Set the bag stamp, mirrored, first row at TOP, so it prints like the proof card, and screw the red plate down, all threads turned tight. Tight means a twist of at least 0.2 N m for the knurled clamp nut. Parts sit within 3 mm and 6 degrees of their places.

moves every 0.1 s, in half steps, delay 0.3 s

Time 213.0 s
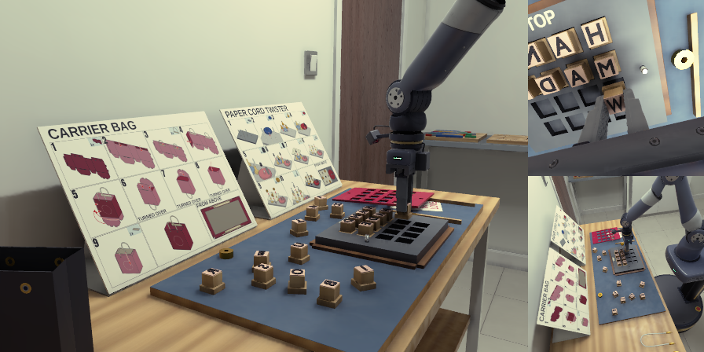C512 R573567486500600500555500583022e600441444

R501510499
R500510500
R500510500
R503510500
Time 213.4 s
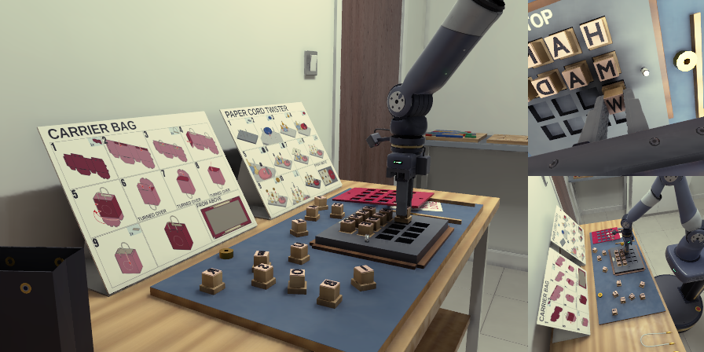C512 R573569486500600501555499583022e600441445

R503508500
hold
hold
hold
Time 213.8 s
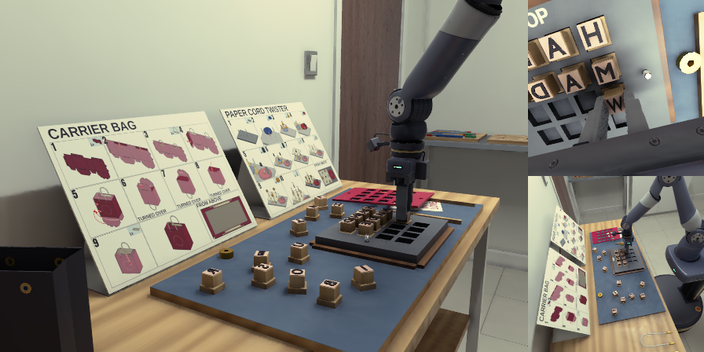C512 R573572486499600501555499583022e599442446

R501500499500500500510
R501500499500500500506
hold
hold
R500490500
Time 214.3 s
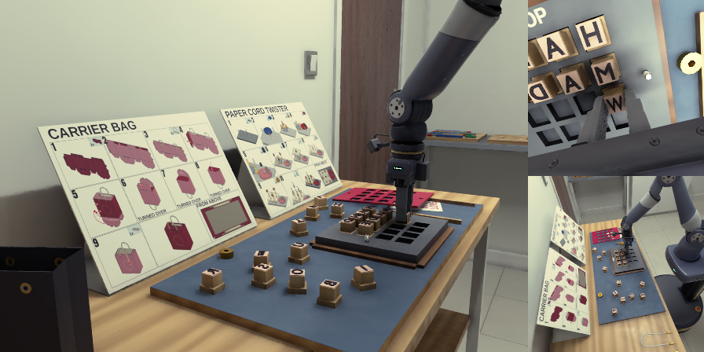C512 R573572486500600501555499583028e599443447

R500476500
R501466499
R501464499
R497474492500502500500
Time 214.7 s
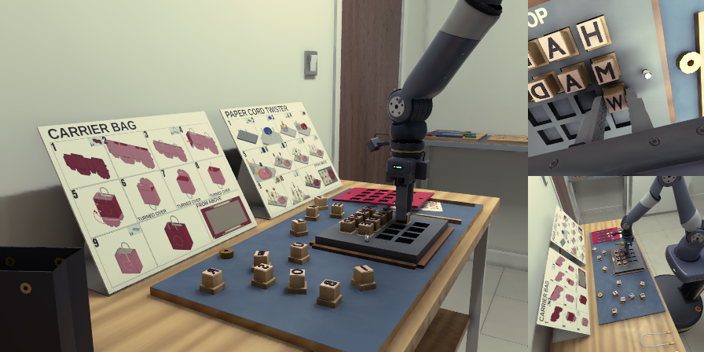C512 R573571486500600501555499583028e599442446

R488488478500506500500
R475498451500514500500
R459500422500522500500
R449498403500526500500
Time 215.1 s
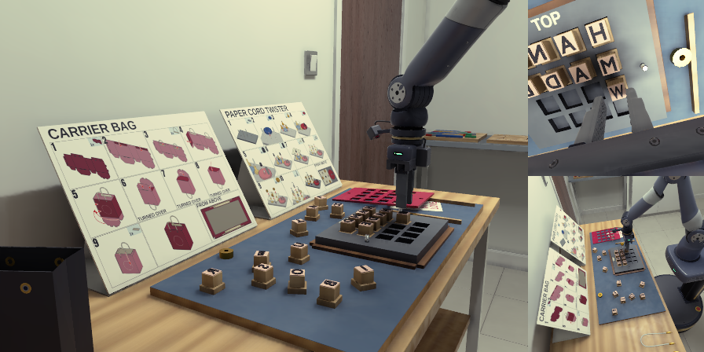C512 R572565485500600501556499583028e601439442

R444500394499528499500
R444500391499530501500
R444500391499530501500
R443498389497530500500
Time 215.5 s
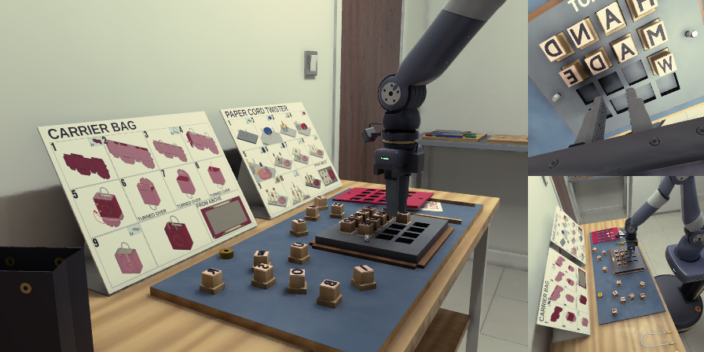C512 R563565467500600501570499572028e598437434

R443498392497530500500
R444502394500530500500
R446506395500530500500
R455514415499524501500
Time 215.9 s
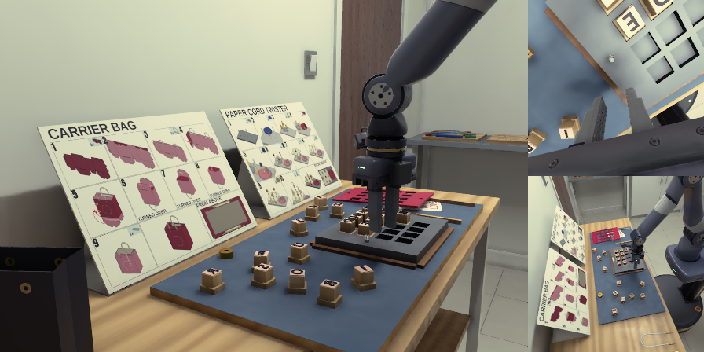C512 R550565443500600501584499554028e592435423

R469524443499516501500
R484524468499510501500
R493512487
hold
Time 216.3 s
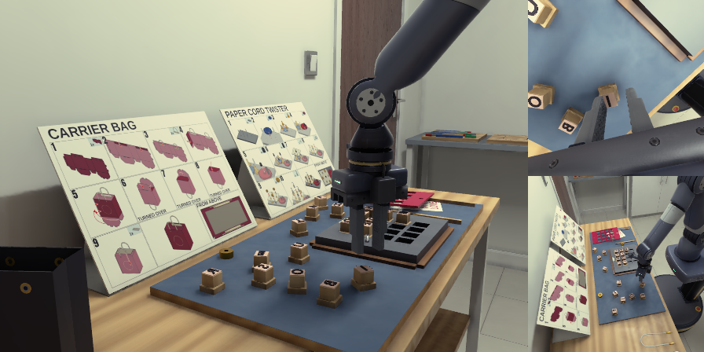C512 R540567423500600501593499537028e585437413

hold
hold
hold
R503508500500500500506
R503516500
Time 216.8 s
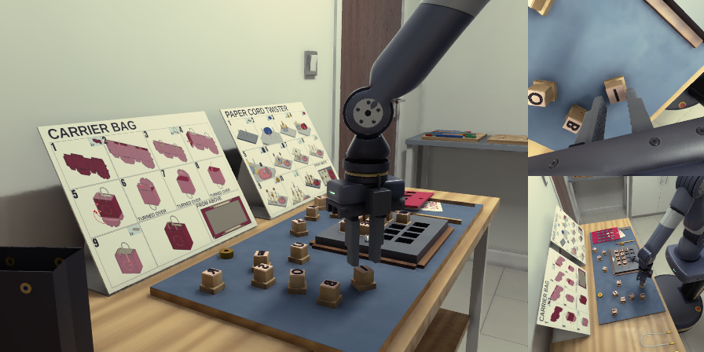C512 R538569420500600500594500534028e581438411

R501522501
R503522503
R501516501
R503510500
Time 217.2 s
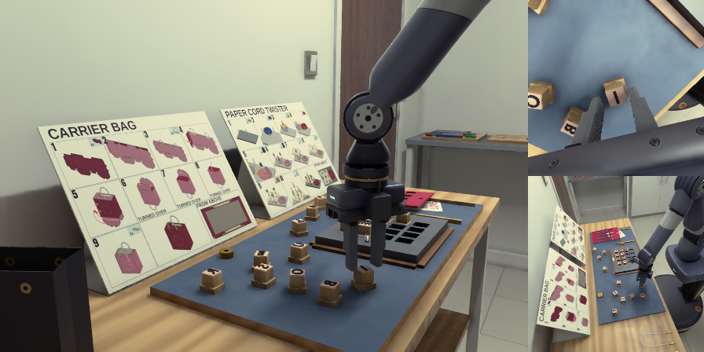C512 R538572420500600500594500534034e580439411

hold
hold
hold
R501498501500502500466
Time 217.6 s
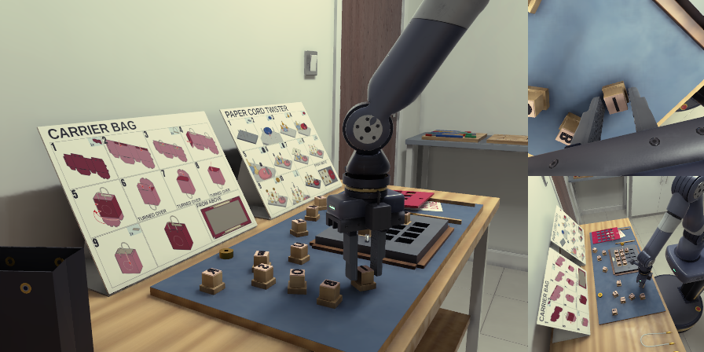C512 R538575420500600500594500534034e577441412

hold
hold
hold
hold
hold
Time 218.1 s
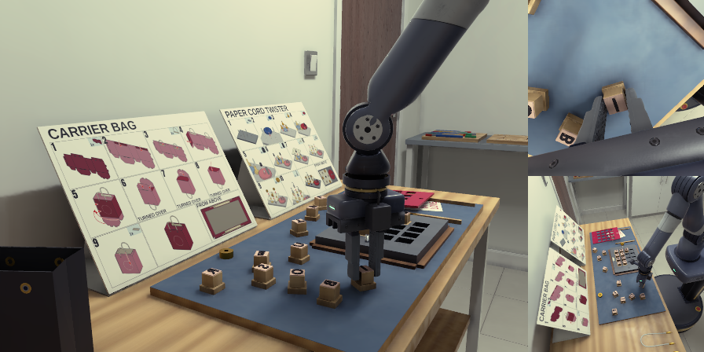C512 R538575420500600500594500533023e577442412

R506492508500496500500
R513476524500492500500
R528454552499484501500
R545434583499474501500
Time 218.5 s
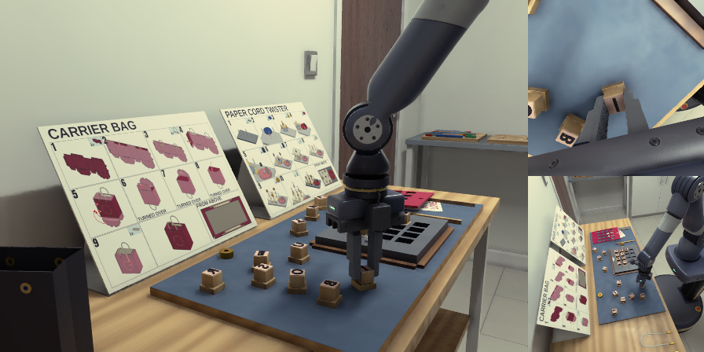C512 R538575420500600500594500533022e577442412

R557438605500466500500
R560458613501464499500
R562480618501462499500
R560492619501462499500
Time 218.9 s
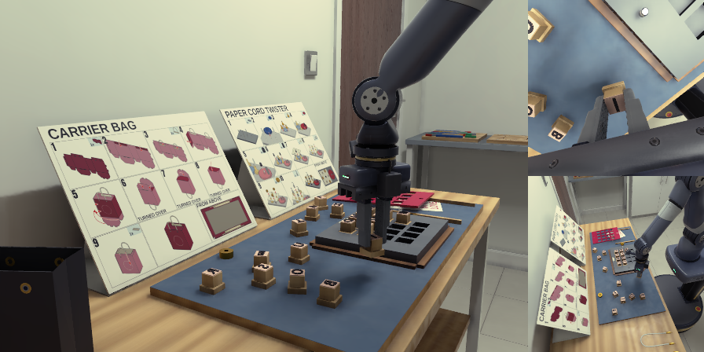C512 R545564434499600500588501547023e587436416

R560504616501462499500
R559518612501464499500
R548528594501470499500
R534534566500478500500
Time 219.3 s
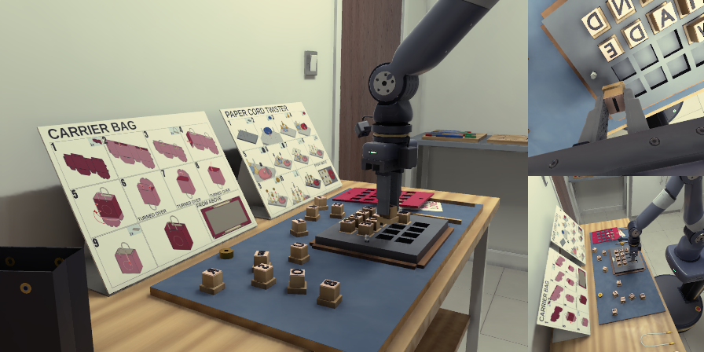C512 R558560460499600500571501570022e597434425

R519528535500488500500
R509514514
R503504503
hold
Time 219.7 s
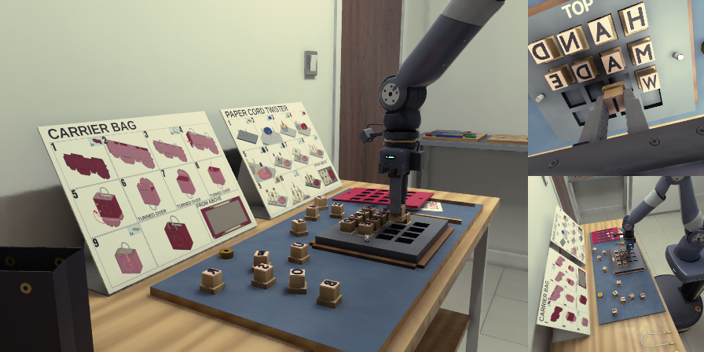C512 R567566477500600499556501583022e598438438

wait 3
R500504500503500500500
R500508500
R500510500
R501510501
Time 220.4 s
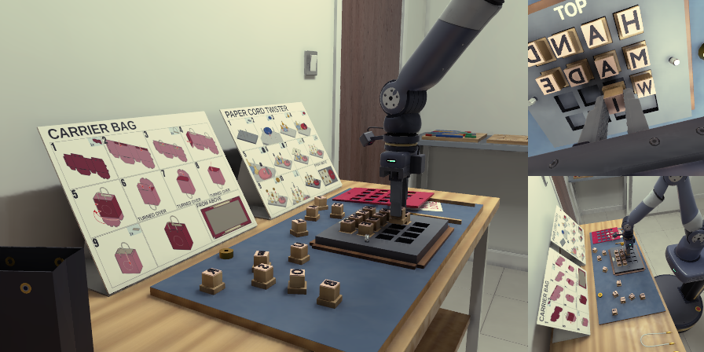C512 R568567478500600500555500583022e598439440

R501510501501502501500
R501510499
R501512499500500500500
R501512501
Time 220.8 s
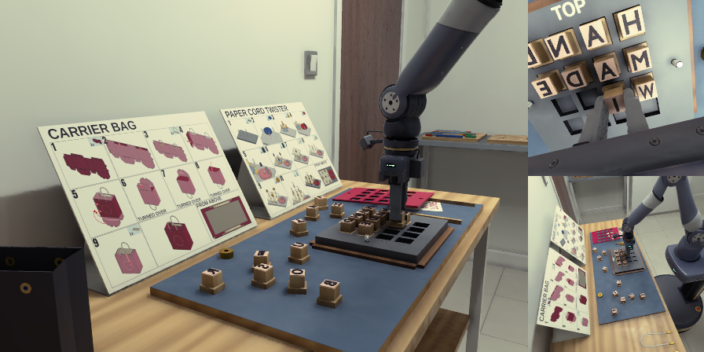C512 R568569478500600501555499583022e597440441

hold
R501500499
hold
hold
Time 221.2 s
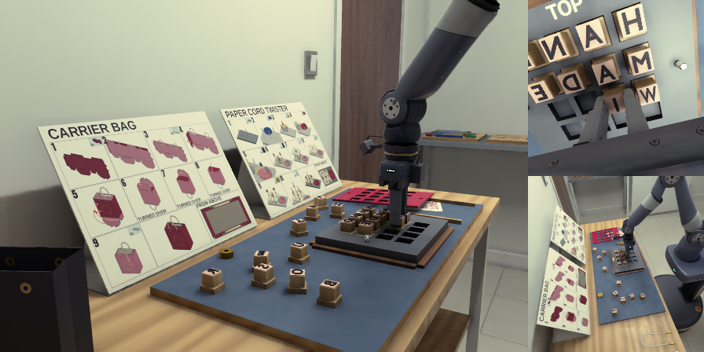C512 R568572478500600501556499583022e596442443

R500498500500500500510
R501498501500500500506
hold
R501484499
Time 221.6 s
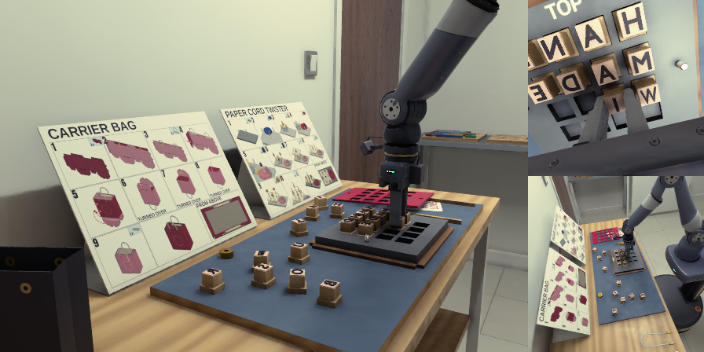C512 R568572478500600501556499583022e596442443

R499470499500498500500
R483464500500488500500
R460468504500476500500
R425482508500454500500
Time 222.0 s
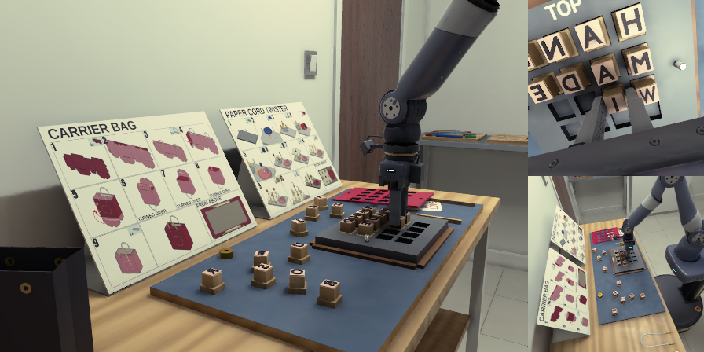C512 R568571478500600501556499583028e596441442

R396494510499436499500
R376500514497424500500
R373500514499422501500
R376504514499424501500
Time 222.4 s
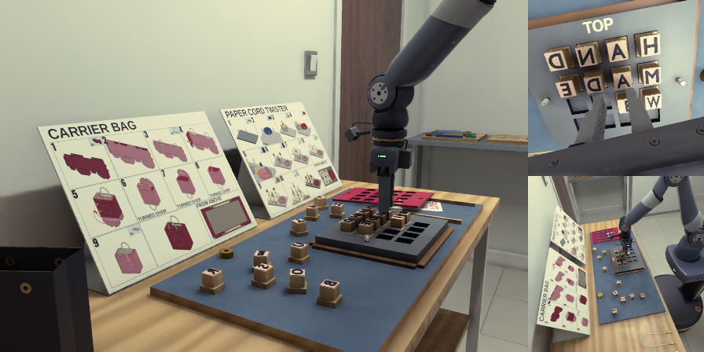C512 R559565479500600501538499592028e594440439

R384510511499428501500
R415520507499446501500
R448526505501466501500
R477518503501484501500
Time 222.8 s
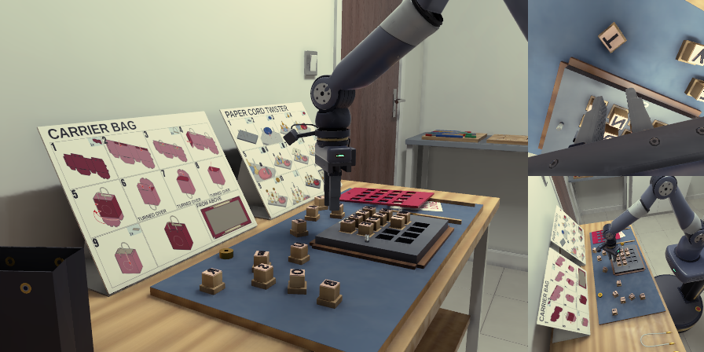C512 R531565482500600500481500598028e580450442

hold
hold
hold
hold
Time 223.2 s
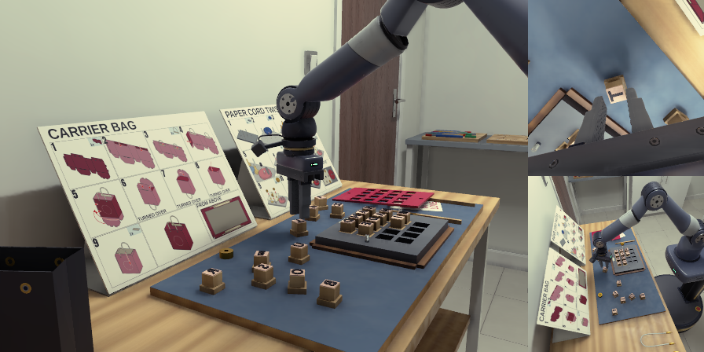C512 R517570483501600500453500589028e571459444

R503508500500502500506
R501516499
R500520500
R500520500
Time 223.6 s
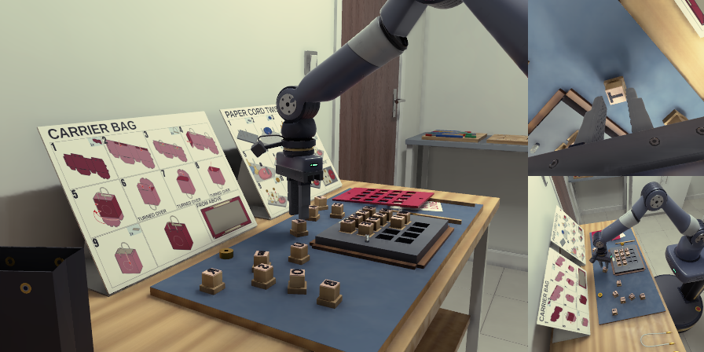C512 R517570483500600500453500589028e571459444

R503516500
R503508500
hold
R501500499
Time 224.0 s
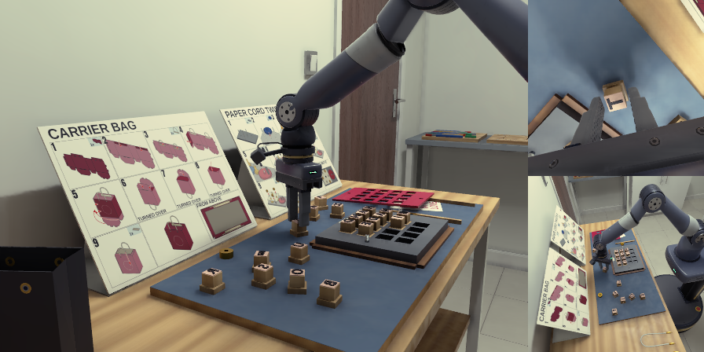C512 R517573483501600500454500589034e569461445

hold
hold
R503498500500500500466
hold
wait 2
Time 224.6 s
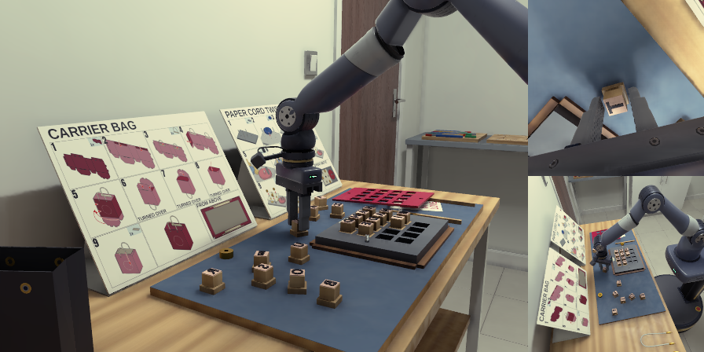C512 R517575483500600500454500589034e569462445

hold
hold
R504496499501502501500
R510484496501514501500
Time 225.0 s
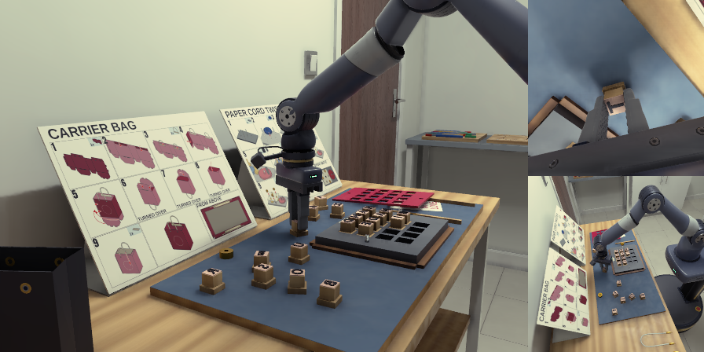C512 R517575484501600500454500589022e569462445

R520466494500530500500
R535442489500556500500
R549430486500580500500
R558444483500592500500
R561468483499598499500
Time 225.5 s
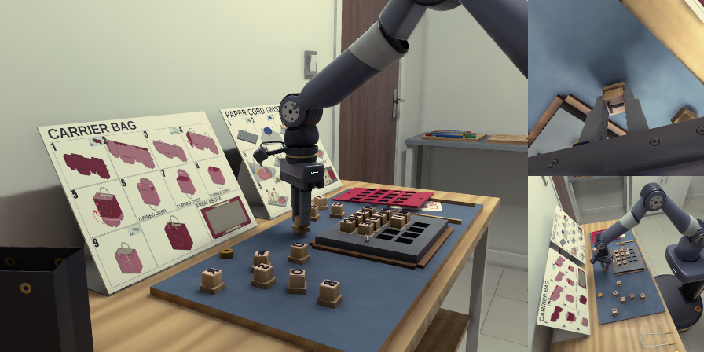C512 R518573483500600501461499592022e571459444

R559488482499598499500
R559496482500598500500
R561498483501598499500
R561498483501598499500
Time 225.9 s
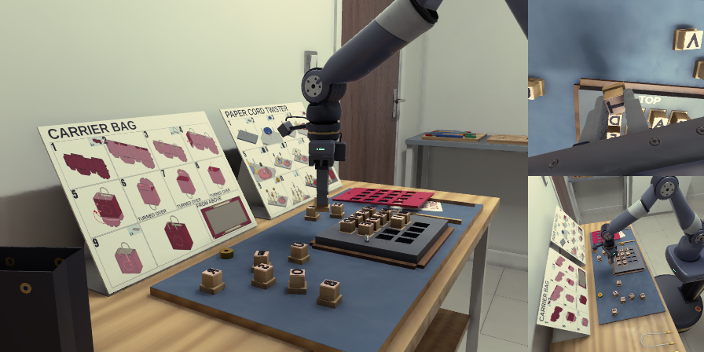C512 R531561480500600500530500595022e581447439

R561500483500598500500
R558500483500598500500
R559498482500600500500
R559500482500596500500
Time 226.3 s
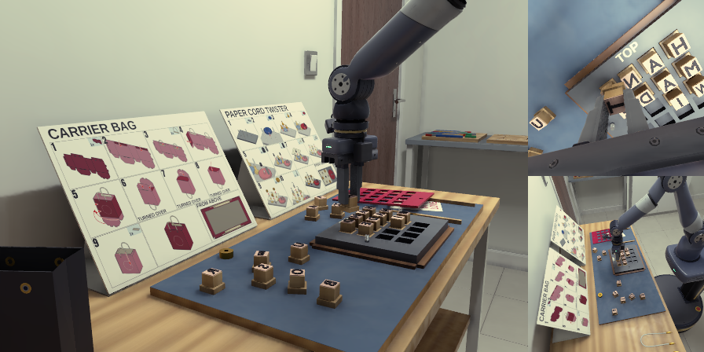C512 R544560476500600500587500549022e589442436

R553510485500586500500
R541522489500568497500
R524530492500542497500
R511530497500518500500
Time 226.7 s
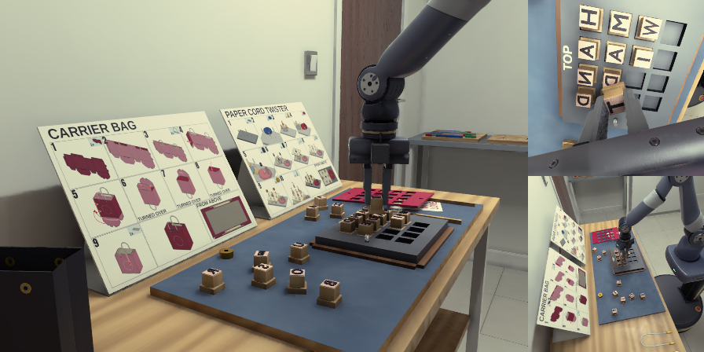C512 R557560472499600500597501477022e596437433

R504518499
R503506500
R501500499500500500500
hold
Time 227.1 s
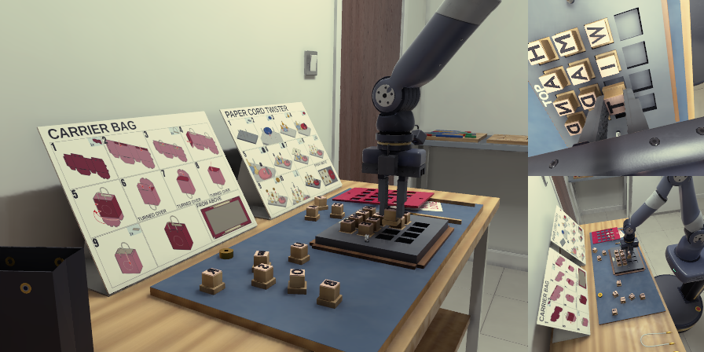C512 R562566470500600500584500445022e596438436

hold
R501504501501500501500
R501508501503502500500
R500510500
R500510500501500501500
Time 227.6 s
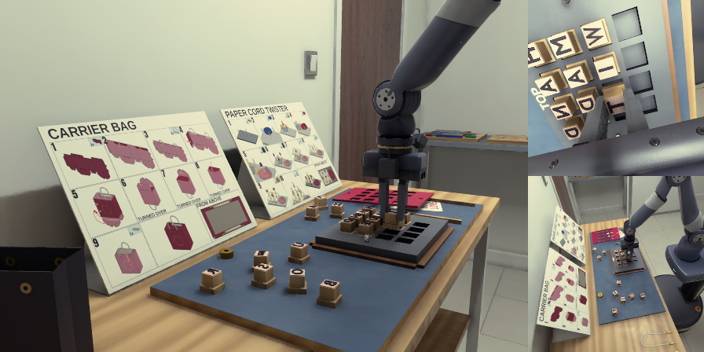C512 R563567470500600500583500445022e595438436

R501512501
R503512500
R501510499
R501508499
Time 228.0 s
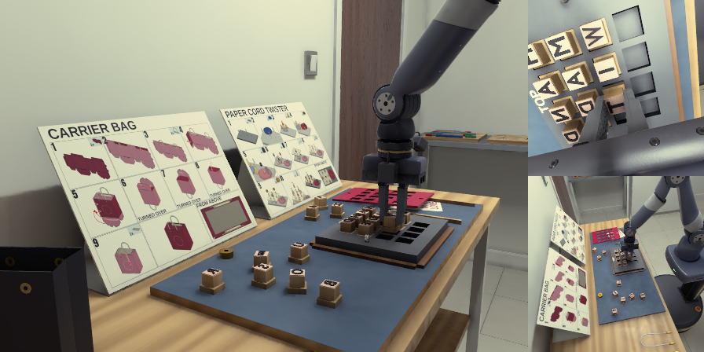C512 R563569470500600501583501444022e594439437

R501506499
hold
hold
hold
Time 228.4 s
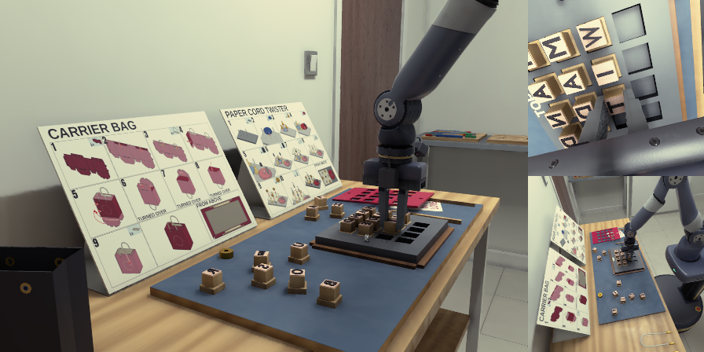C512 R563572470499600502583501444022e593441438

R501498501500500500510
R501498501500500500506
hold
R501500499
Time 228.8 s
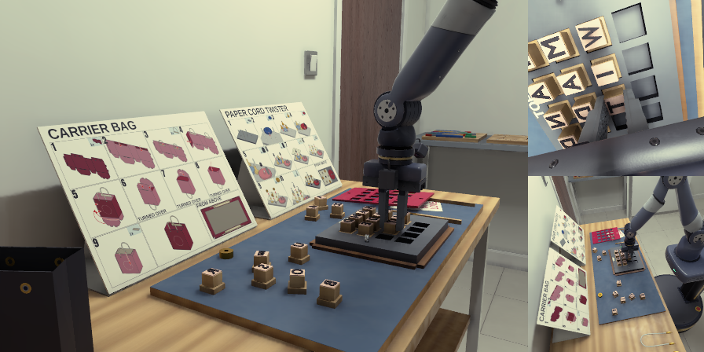C512 R563572470499600502583501444022e593441438

R501492499
R501476499
R500466500
R500464500
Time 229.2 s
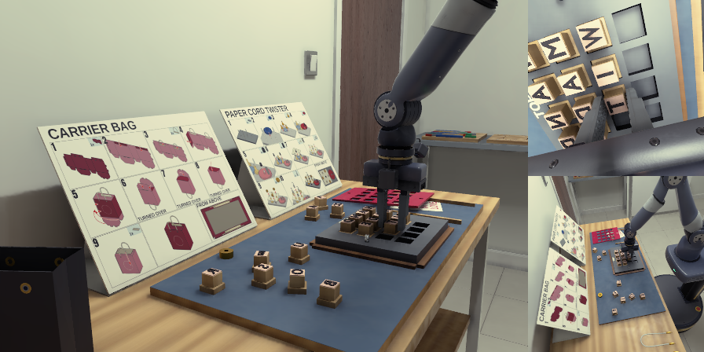C512 R563572470500600501583501444028e593441439

R497474509
R491488524499498499500
R478498551499494499500
R465500580499492499500
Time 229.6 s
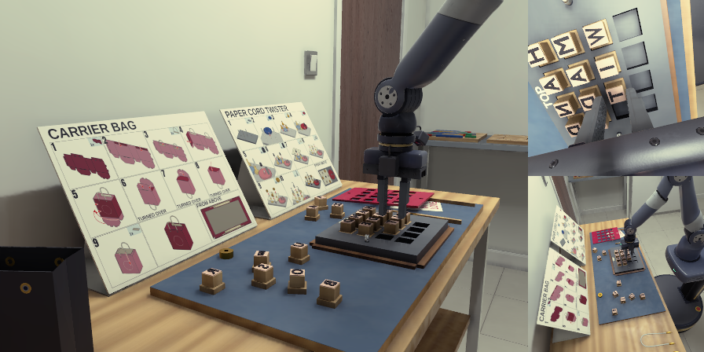C512 R562565471499600502583501444028e596438435

R455500601499492501500
R453500613499490501500
R453502610500488500500
R452506607500490500500
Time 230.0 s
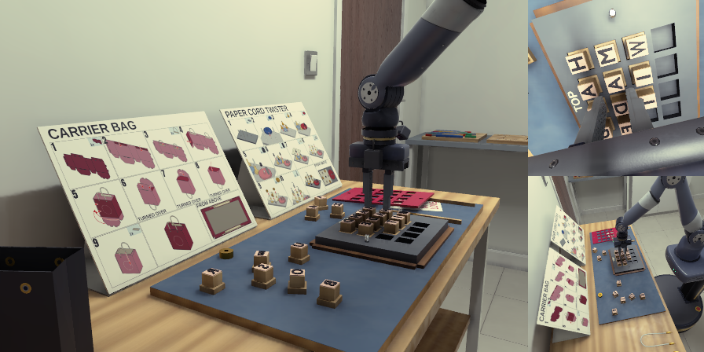C512 R556565484500600500586500448028e594441440

R459514591500492500500
R474524561501494501500
R485522533
R495510511
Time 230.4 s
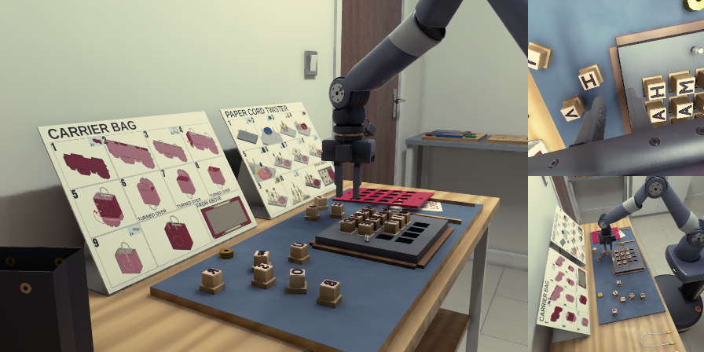C512 R546566508501600499589499455028e587454454

hold
hold
hold
R500508500500500500506
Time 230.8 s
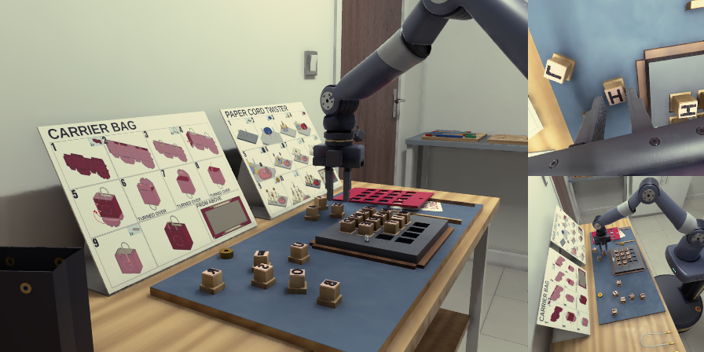C512 R543570515500600500590500457028e584462460

R500516500
R501522499
R501520499
R501516499
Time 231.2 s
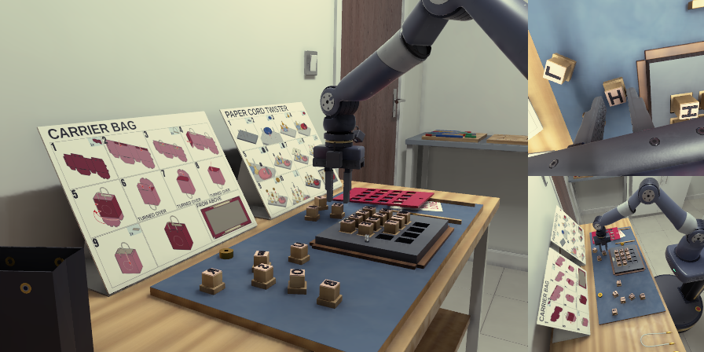C512 R543570515500600500590500457029e584462460

R501508499
hold
R501500499
hold
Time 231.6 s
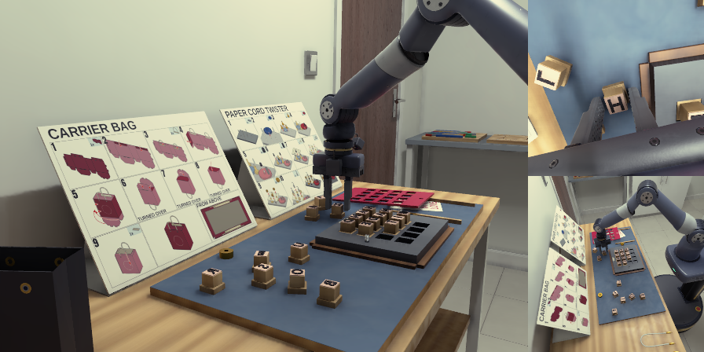C512 R543575515500600500590500457034e583464462

hold
R501498499500500500466
hold
hold
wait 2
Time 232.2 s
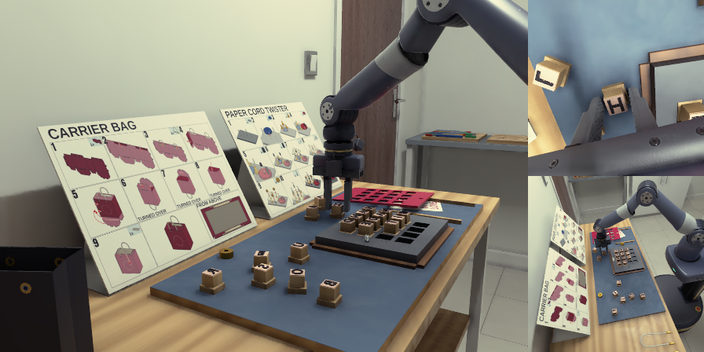C512 R543575515500600500590500457032e583465462

hold
R501496499
R503482494501498501500
R505466486501490501500
R513444460500468500500
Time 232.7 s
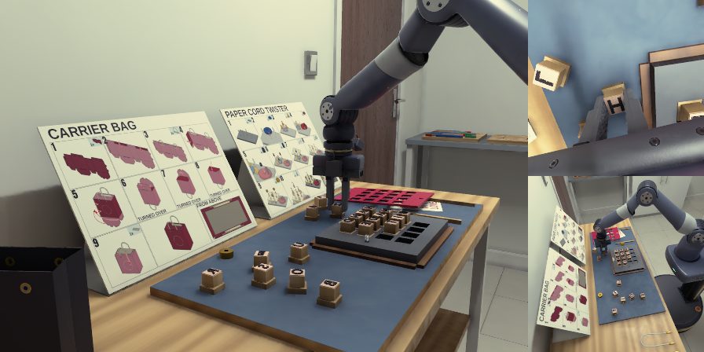C512 R543575515500600500590500457022e583465462

R520430430499446499500
R527444403500426500500
R532468389500414500500
R532486383499408499500
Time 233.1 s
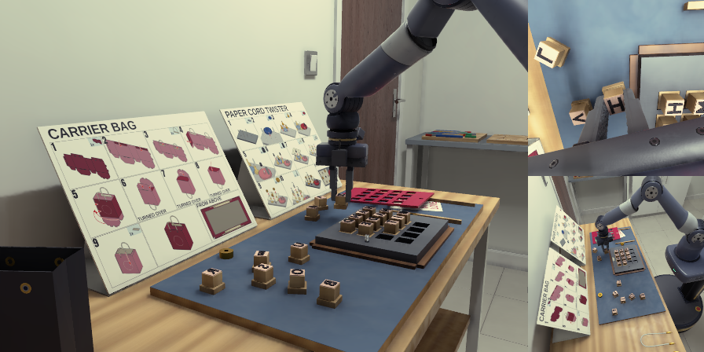C512 R544566509500600500596500473022e585458457

R533496382497408500500
R533500385497410500500
R531502396500416500500
R523512422500438500500
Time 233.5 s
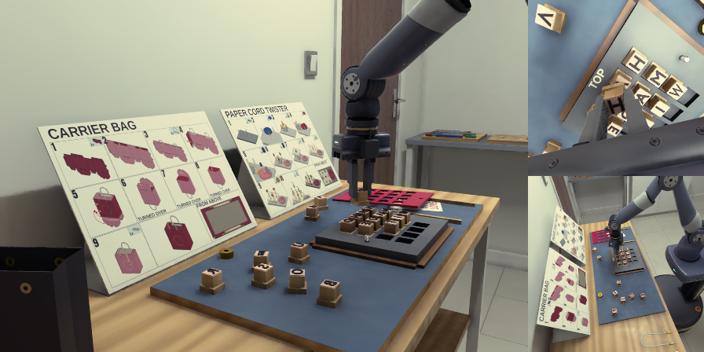C512 R551560484500600501593500538022e591443442

R515522450497460500500
R507530476497480500500
R503532494
R501520501
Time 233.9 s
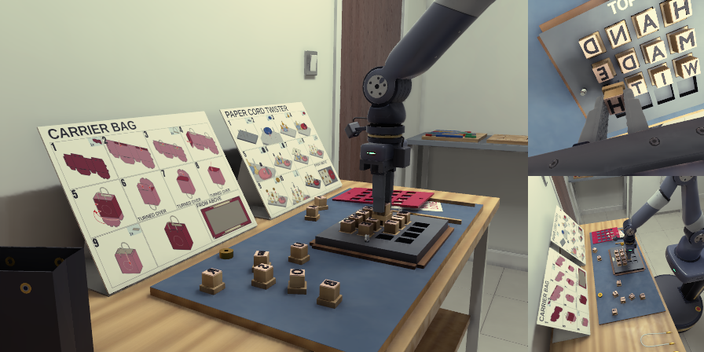C512 R557562464500600501559500580022e595436430

hold
hold
hold
R501504499
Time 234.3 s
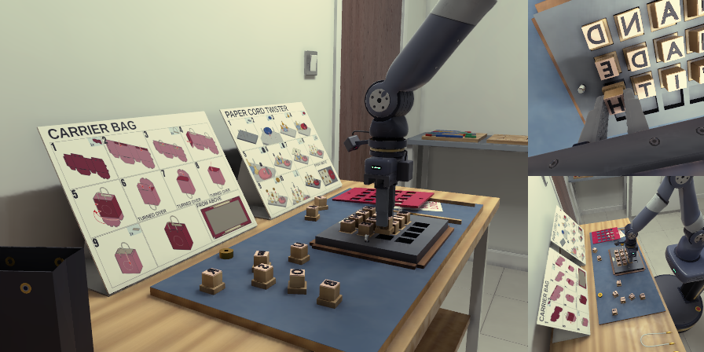C512 R557567462500600500555500583022e592438432

R503508500501500501500
R503510500
R503510500
R501510499
R501510499
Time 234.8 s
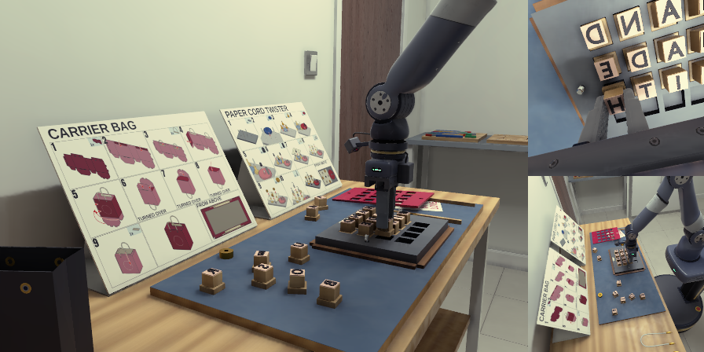C512 R557569462499600500555500583022e592438433

R500510500
R501510501
R503506500
R501502499
